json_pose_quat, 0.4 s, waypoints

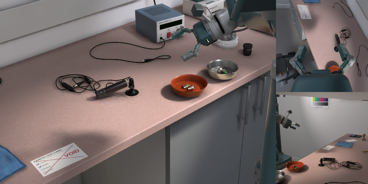R 403 9 1214, 47 74 -49, 87 -28 41, 70. Camera -475 751 1747, 71 -49 -50, -59 -81 -4
{"arm": {"position": [0.403, 0.009, 1.214], "rotation": [0.130, -0.634, -0.585, -0.490], "gripper": 0.070}}

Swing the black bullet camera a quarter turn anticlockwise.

{"arm": {"position": [0.472, 0.027, 1.186], "rotation": [0.070, -0.693, -0.606, -0.385], "gripper": 0.060}}
